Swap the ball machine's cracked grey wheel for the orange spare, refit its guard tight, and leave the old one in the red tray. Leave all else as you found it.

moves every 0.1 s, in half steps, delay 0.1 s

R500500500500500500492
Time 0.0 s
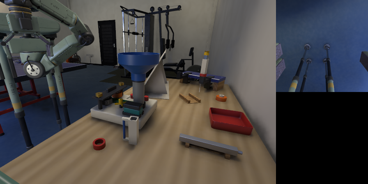C519 R391512390500600500431500428120e418487469

R516506499500498500500
R540514495500496500480
R568522493500494500500
R589528490500490500479
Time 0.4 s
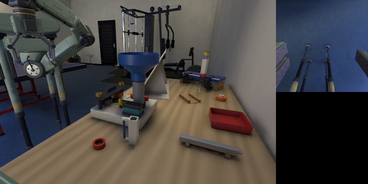C519 R399514389500600500432500426100e419490469

R603534490500486500500
R605534489500484500480e513524506
R605534489501486498500e510520503
R605534489499486497477
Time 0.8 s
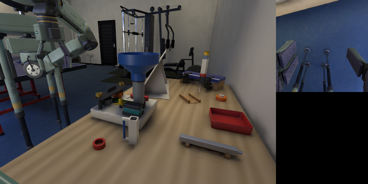C519 R420521387499600500440500420077e422495470

R606536487499486497500
R606534487499484497481
R604534488499484497500
R594530490499486497488
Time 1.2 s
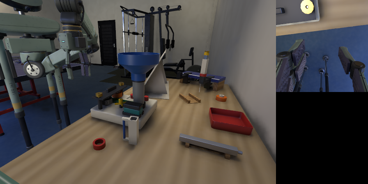C519 R442528385499600500450500414050e425500467

R580526492499490497500
R562520492
R537512493
R517504497
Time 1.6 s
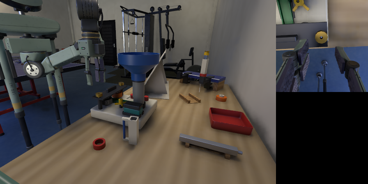C519 R456533383500600500453500411045e426503463

hold
R500498500500500500500
hold
hold
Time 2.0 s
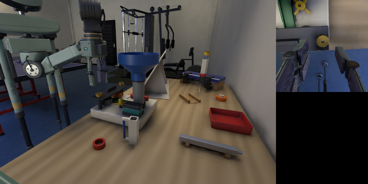C519 R456533383500600500453500412045e426503463

R499514497
R503536495
R503552495
R502554496
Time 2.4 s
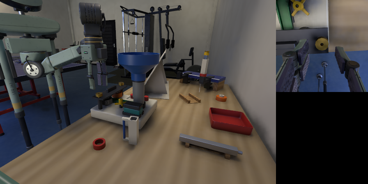C519 R457539383500600500453500412045e427506463

R500544500
R500530500500500500471
R500516500
R500508500
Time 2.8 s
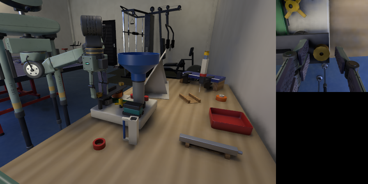C519 R457546382500600500453500412040e428510464

hold
hold
hold
R498500499500454500500
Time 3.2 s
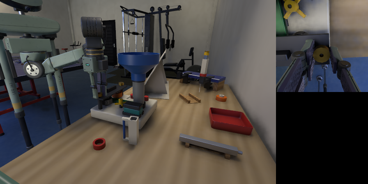C519 R457546383500600500453500412025e428510465

R498500499500408500500
R498500499500384500500
R498500499500384500500
R498500499500386500500
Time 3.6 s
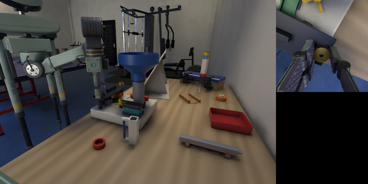C519 R457546383500600500525500403025e427507465

R498500499500384500500
R498500499500386500500
R499500497500384500500e488472501
R499500497500386500500
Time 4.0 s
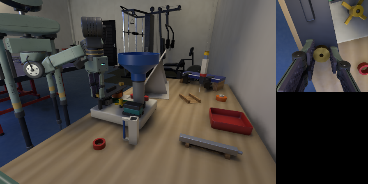C519 R457546383500600500588500453025e426502466

R499500497500384500500
R499500497500386500500e496490500
R499500497500384500500e500500500
R501500498500386500500
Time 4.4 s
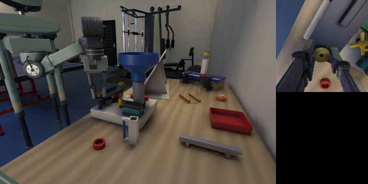C519 R457546383500600500594500534025e424499466

R501500498498394499511e497494501
R501500498498432499500
R500500500500486500500
R499498502500544500500
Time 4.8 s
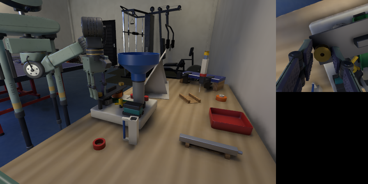C519 R457546383500600500568500573036e424499466

R498498499500590500500
R500500500500610500500
R501502498500616500500
R500502500500614500500
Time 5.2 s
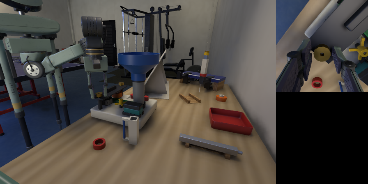C519 R457546383500600500600500509036e426503466

R500500500500612500500
R498500499500614500500
R500500500500616500500
R500500500500614500500
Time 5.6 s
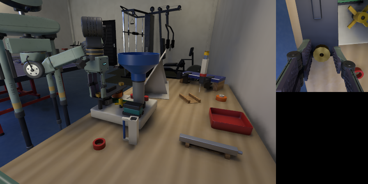C519 R457546382500600500575500434036e427507465

R500500500501616498500
R498500499500616500500
R498500499500616500500e498494499
R500500500500614500500
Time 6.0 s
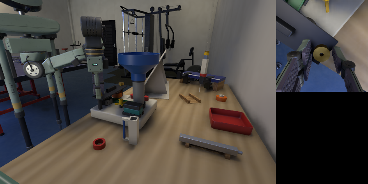C519 R457546383500600500511500401036e428510465

R500498500500606500480
R500502500500568500500
R500502500500516500500
R500500500500456500500
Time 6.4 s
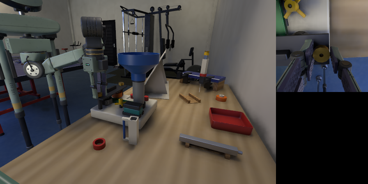C519 R457546383500600500454500411026e428510465

R499498497500410500500
R499498497500390500500
R501498498500386500500
R501498498500384500500
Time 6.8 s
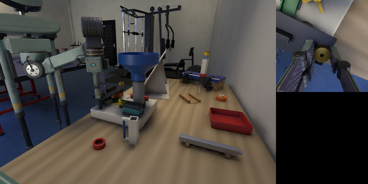C519 R457546383500600500524500403025e427507465

R501498498500384500500
R501498498500382500500e490472502
R501498498500384500500
R501498498500382500500
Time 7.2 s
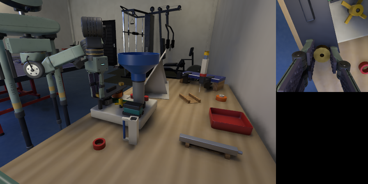C519 R457546383500600500588500453025e426502466

R501498498500384500500
R501498498500384500500
R501498498500384500500e498496499
R500498500500384500500
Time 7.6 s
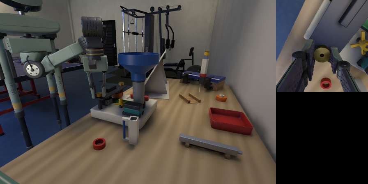C519 R457546383500600500594500533025e424499466

R500498500500392500511e498498499
R500498500500432500500
R501500498500484500500
R500500500500544500500
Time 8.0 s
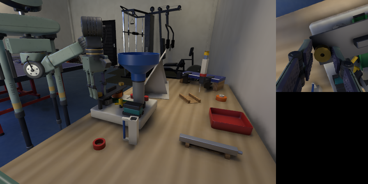C519 R457546383500600500568500573036e424499466

R500500500500590500500
R502500501500610500500
R501502498500616500500
R500502500500614500500
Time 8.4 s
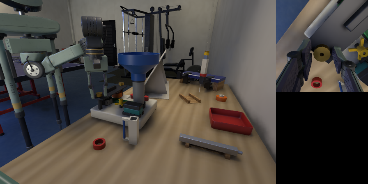C519 R457546383500600500599500510036e426503466

R500500500500614500500
R500500500500614500500
R500500500500616500500
R498500499500616500500
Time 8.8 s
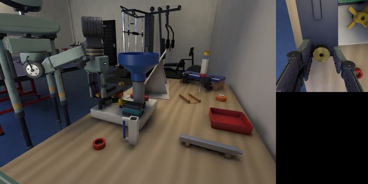C519 R457546383500600500574500433036e427507465

R498500499500614500500
R498500499500616500500
R500500500501614498500e498492499
R500500500500616500500
